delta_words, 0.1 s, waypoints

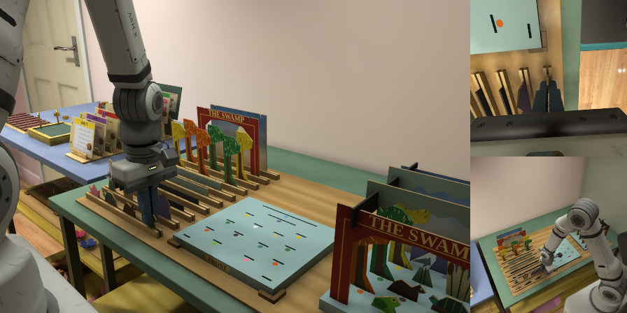R -167 369 685, 0 100 1, -68 1 -73, 3. Base. Camera 411, 0 34 94, 100 1 0

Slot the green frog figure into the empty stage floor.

R right 10 up 37 near 5 ccw 1 close 2 B500500500
